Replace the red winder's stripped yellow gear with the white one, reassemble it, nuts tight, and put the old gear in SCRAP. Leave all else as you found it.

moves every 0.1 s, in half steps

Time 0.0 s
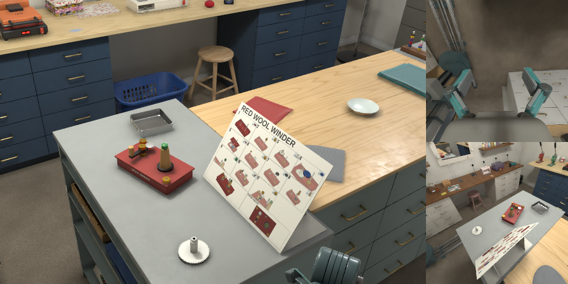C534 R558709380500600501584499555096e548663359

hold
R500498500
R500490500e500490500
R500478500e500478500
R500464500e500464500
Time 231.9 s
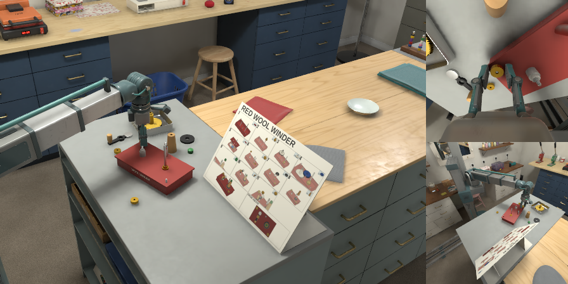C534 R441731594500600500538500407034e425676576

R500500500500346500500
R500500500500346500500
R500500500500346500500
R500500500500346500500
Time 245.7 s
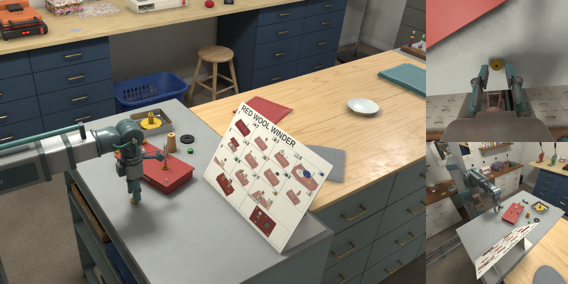C534 R444737525500600500549500413035e422681513

hold
hold
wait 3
R500510500
R500520500
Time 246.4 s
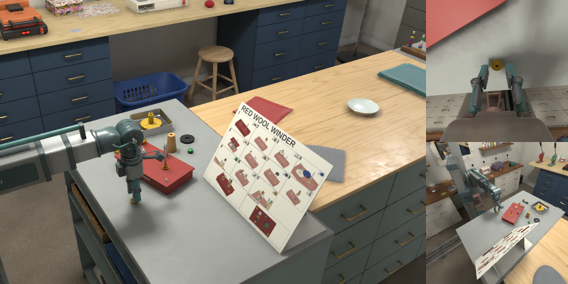C534 R443737525500600500549500413035e422681513

R500528500
R500528500
R500524500
R500516500
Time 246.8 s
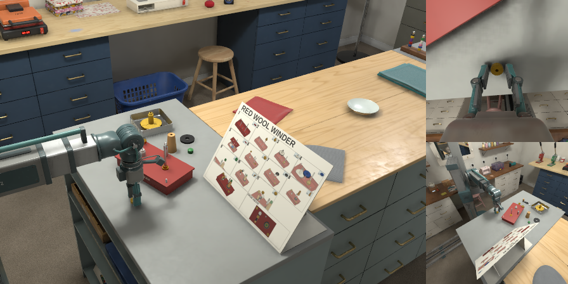C534 R443742525500600500549500413035e422685513

hold
hold
hold
R500500500500500500480
hold
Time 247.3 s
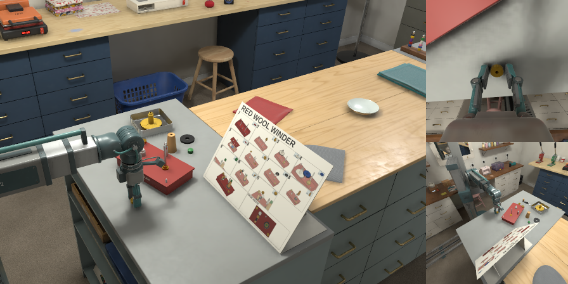C534 R443743525500600500549500413035e422686513

hold
hold
hold
hold
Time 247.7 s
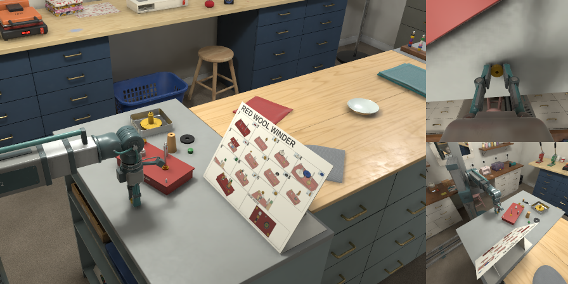C534 R443743525500600500549500413025e422686513

hold
hold
R500488500
R502474501500496500500
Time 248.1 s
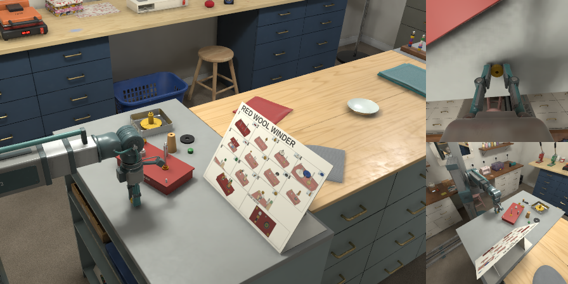C534 R443742525500600500549500413024e422686513

R509460504500470500500
R520454510500440500500
R528454516500412500500
R533460519500396500500
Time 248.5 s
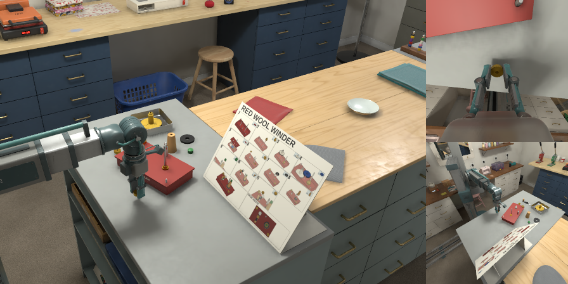C534 R447734527500600500576500435024e424680514

R535466520500388500500
R537472520500384500500
R539474521500384500500
R539476521500384500500
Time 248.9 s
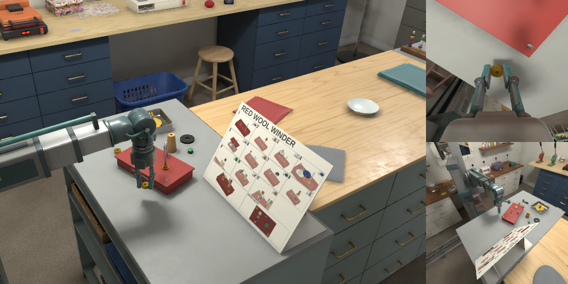C534 R453729530500600500600500496024e430675518

R537478520500384500500
R536480522500384500500
R536480522500384500500
R536482522500384500500
